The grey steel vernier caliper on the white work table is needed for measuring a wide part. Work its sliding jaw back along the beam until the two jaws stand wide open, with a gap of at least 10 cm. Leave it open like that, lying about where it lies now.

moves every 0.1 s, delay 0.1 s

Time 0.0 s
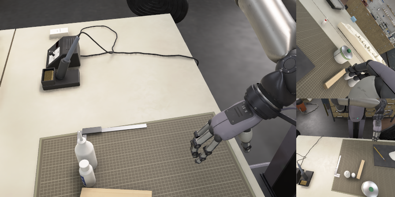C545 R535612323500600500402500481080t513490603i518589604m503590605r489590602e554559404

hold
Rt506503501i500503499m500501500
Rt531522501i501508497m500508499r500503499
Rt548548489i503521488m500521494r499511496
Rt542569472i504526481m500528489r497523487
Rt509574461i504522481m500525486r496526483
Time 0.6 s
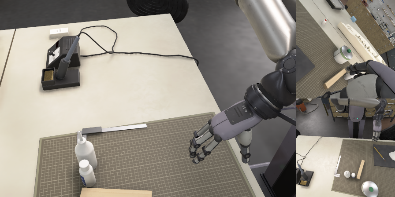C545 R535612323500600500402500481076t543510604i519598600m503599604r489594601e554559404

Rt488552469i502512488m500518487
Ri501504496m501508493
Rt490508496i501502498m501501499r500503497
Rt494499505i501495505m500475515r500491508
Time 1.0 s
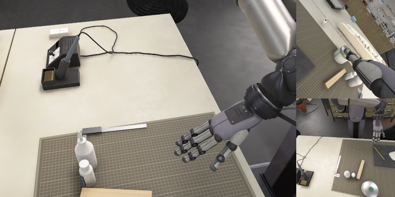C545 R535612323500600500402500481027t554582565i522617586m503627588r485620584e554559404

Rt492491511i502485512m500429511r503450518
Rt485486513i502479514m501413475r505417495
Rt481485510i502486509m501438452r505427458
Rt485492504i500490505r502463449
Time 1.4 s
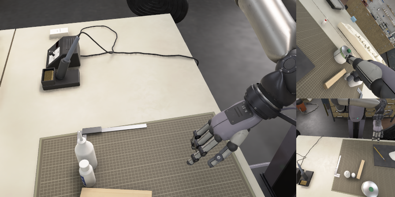C545 R535612323500600500402500481000t542576575i524604596m504555598r490568601e554559404

Rt492495502i499494503
Rt498498500m500500494r501501490
Rt500497500m500501496r500501497
R497502504i500499500
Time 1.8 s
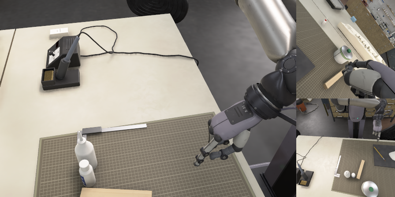C545 R535612323500600500402500481000t527568579i524593602m505533557r492531551e554559404

R491506510
R479513521500501499500
R468520532
R459525541500502499500
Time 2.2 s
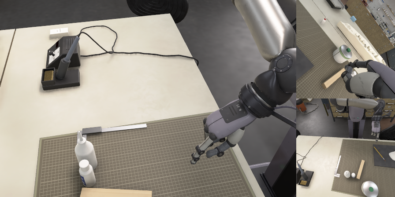C545 R532614326500600500402500481000t528565579i524592602m505534554r491532549e553560406

R456527545500502499500
R456528546
R456528546501502499500
R456529545501502499500
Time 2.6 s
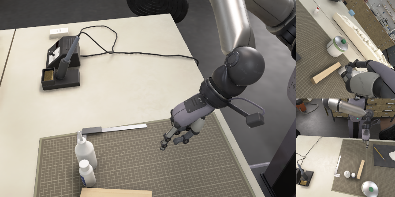C545 R518622340502600500401502483000t528565579i524592602m505534554r491532549e547564419

R456529545
R456530545500502499500
R457531545500502499500
R457532544500502499500
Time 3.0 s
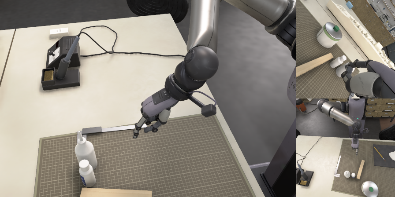C545 R502633355503600500401503485000t528565579i524592602m505534554r491532549e544571431

R458533543500502499500
R458534542
R459536542501502499500
R460538541
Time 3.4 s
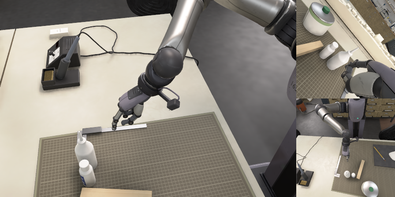C545 R488644370505600500401505487000t528565579i524592602m505534554r491532549e542578439

R461540540500502499500
R464541536500502500500
R469539532500502500500e494529502
R477533524e495525500
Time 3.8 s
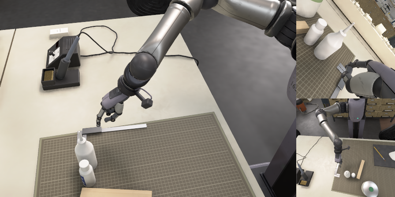C545 R474658384507600500401507489000t528565579i524592602m505534554r491532549e540587442

R484524516500501500500
R491514509
hold
hold
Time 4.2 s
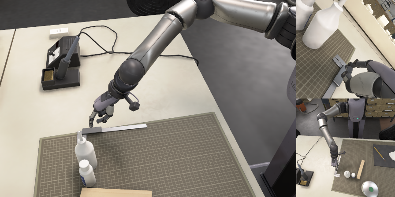C545 R467667391507600500401507490000t528565579i524592602m505534554r491532549e539594441

hold
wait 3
R502498498
hold
hold
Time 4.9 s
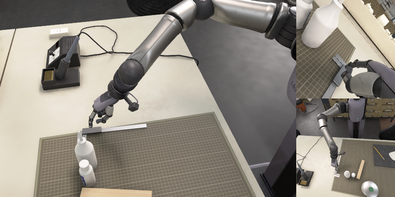C545 R467668391507600500401507491000t528565579i524592602m505534554r491532549e539595441

R501498499
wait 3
R501500500
R500502501
R499504502
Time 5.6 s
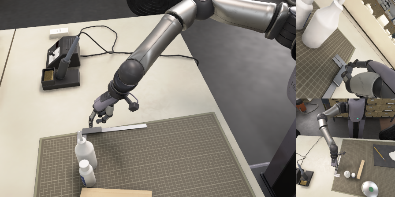C545 R467668391507600500401507491000t528565579i524592602m505534554r491532549e539594441

R499505503
R499506503
R500506503
R499505503
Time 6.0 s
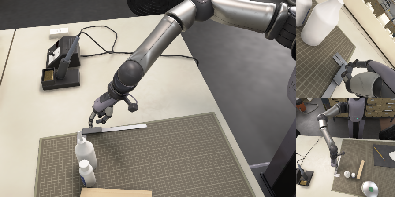C545 R466670392507600500401507491000t528565579i524592602m505534554r491532549e539595441

R499505503
R499505503501500500500
R499505503
R499505503
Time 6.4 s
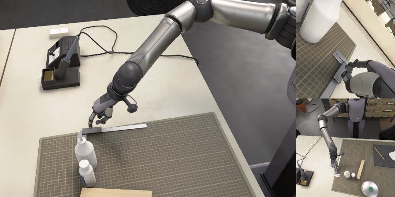C545 R466672393507600501401507491000t528565579i524592602m505534554r491532549e539597441

R499505503
R500506502
R500506500
R501506499
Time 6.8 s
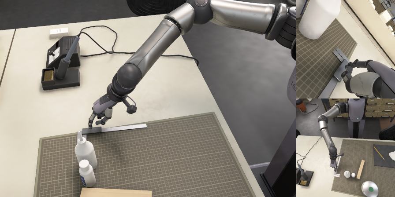C545 R465674395507600501401507491000t528565579i524592602m505534554r491532549e538598441

R501506499
R501506500
R501506500
R501499499
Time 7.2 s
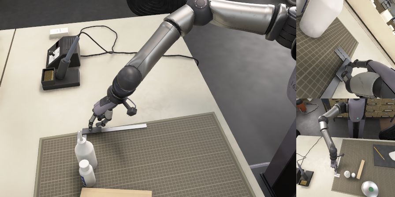C545 R465676395507600501401507491000t528565579i524592602m505534554r491532549e538599441

hold
hold
Ri500499501
hold
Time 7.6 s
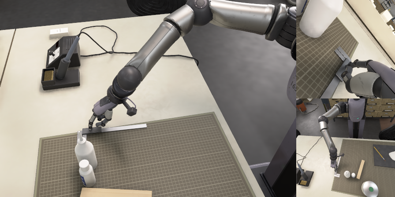C545 R465676394507600501401507491000t528565579i524592602m505534554r491532549e538599441

hold
R504502500
R508503501500500499500i501500500
R516503502500500497500i501501500
R524502503500500496500
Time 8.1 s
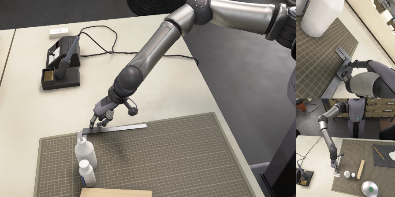C545 R466676395507600501401507491000t528565579i525594601m505534554r491532549e538599441

R529501503501500495500i500498500
R531500504501500495500
R531500503501500495500i500496501
R530500504501500494500i500495502
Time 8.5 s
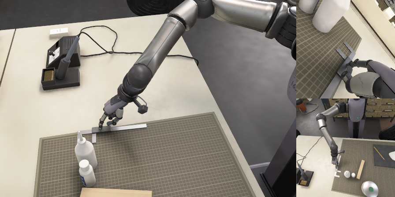C545 R475676396511599501401511491000t528565579i525596600m505534554r491532549e540596446

R530500503501500494500
R531500504501500494500i499495502
R531500504501500494500i499494502
R530501504501500494500
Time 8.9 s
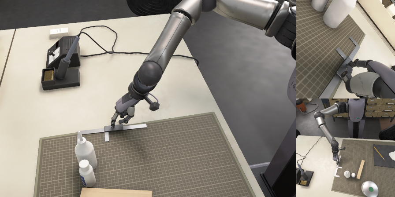C545 R485675397515599501402515491000t528565579i525595600m505534554r491532549e543593451

R525501503i499494502
R518502502501500496500i499494502
hold
Ri499495502
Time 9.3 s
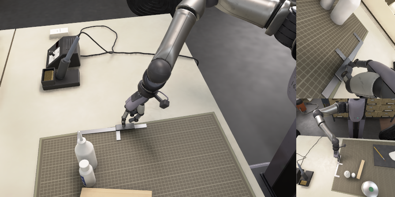C545 R492674398519598501402519491000t528565579i524593601m505534554r491532549e545591455

R503503500i499495502
hold
Ri499494503
hold
Ri499496502
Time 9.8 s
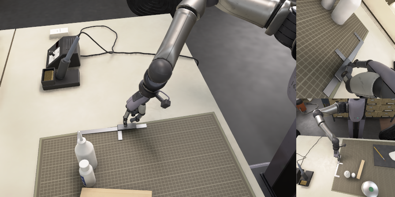C545 R493674398519598502402519491000t528565579i524591602m505534554r491532549e545591455

R501503501
R501501501
R501495500
R502486500
R503472500i500499500e506491507
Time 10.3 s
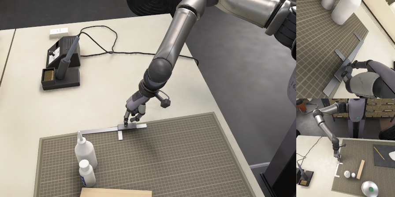C545 R493674398520598502402520491000t528565579i524590603m505534554r491532549e545591456

R504455500i501503499
R507444500i501504498
R511439501
R513445501i500502499
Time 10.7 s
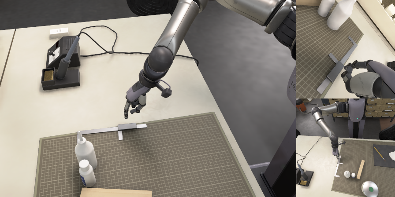C545 R494661399520598502403520491000t528565579i524590603m505534554r491532549e548586459

R512458501
R509475501
R505488500
hold
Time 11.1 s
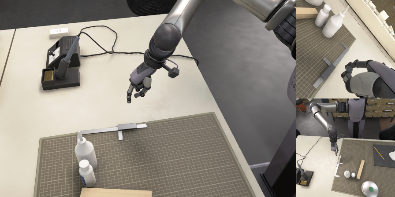C545 R498646399520598502403520491000t528565579i524592602m505534554r491532549e553580462

hold
hold
hold
hold
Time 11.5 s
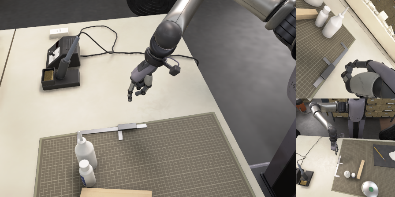C545 R498645399521598502403521491000t528565579i524592602m505534554r491532549e553580462

hold
R500500500
hold
hold
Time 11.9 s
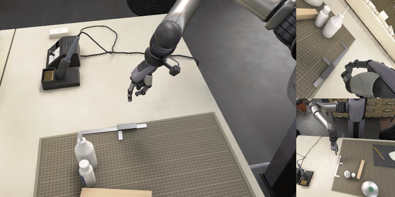C545 R498645399521598502403521491000t528565579i524592602m505534554r491532549e553580462

R501500499
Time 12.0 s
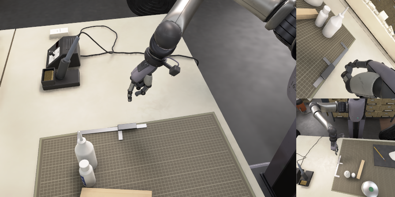C545 R498645400521598502403521491000t528565579i524592602m505534554r491532549e553580462

hold
hold
hold
hold
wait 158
done
